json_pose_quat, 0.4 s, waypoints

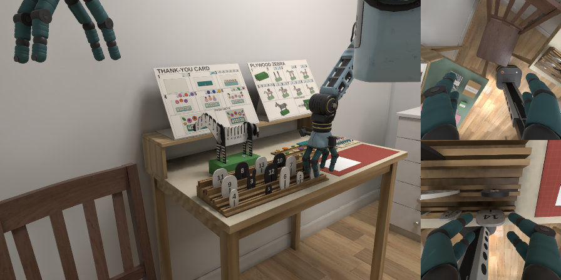R 217 -361 54, 0 0 -100, -52 -85 0, 58, tips 19 -37 131, 19 37 131, -19 37 131, -19 -37 131. L 498 319 447, 0 0 -100, 0 -100 0, 112, tips 19 66 131, 19 -66 131, -19 -66 131, -19 66 131. Base. Camera 107 634 427, 45 -85 -26, -89 -45 -4
{"right": {"position": [0.217, -0.361, 0.054], "rotation": [0.001, 0.962, -0.272, -0.001], "gripper": 0.058, "thumb": [0.019, -0.037, 0.131], "index": [0.019, 0.037, 0.131], "middle": [-0.019, 0.037, 0.131], "ring": [-0.019, -0.037, 0.131]}, "left": {"position": [0.498, 0.319, 0.447], "rotation": [0.000, 1.000, 0.000, -0.001], "gripper": 0.112, "thumb": [0.019, 0.066, 0.131], "index": [0.019, -0.066, 0.131], "middle": [-0.019, -0.066, 0.131], "ring": [-0.019, 0.066, 0.131]}, "base": [0.000, 0.000, 0.000]}

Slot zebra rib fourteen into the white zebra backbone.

{"right": {"position": [0.216, -0.361, 0.049], "rotation": [0.001, 0.962, -0.272, 0.000]}, "left": {"position": [0.497, 0.319, 0.447], "rotation": [0.001, 1.000, 0.000, -0.002]}}
